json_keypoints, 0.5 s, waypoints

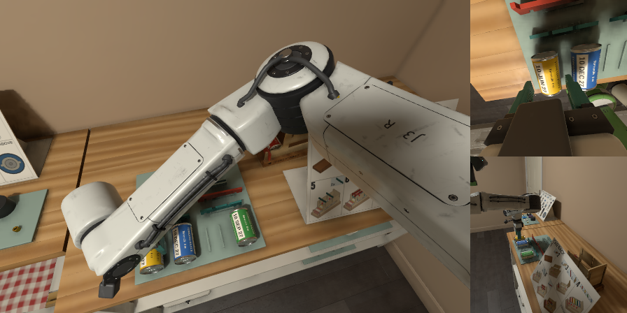R 718 295 76, 0 0 -100, -18 -98 0, 66. Base. Camera 510 163 604, 56 -27 -79, -43 -90 0
{"arm": {"points": [718.0, 294.9, 195.8, 725.3, 336.7, 75.7, 710.2, 252.5, 76.0]}, "base": [0.0, 0.0, 0.000]}

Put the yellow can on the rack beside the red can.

{"arm": {"points": [716.7, 293.5, 162.5, 724.3, 335.9, 42.6, 709.4, 251.6, 42.4]}, "base": [-0.3, 0.2, 0.000]}
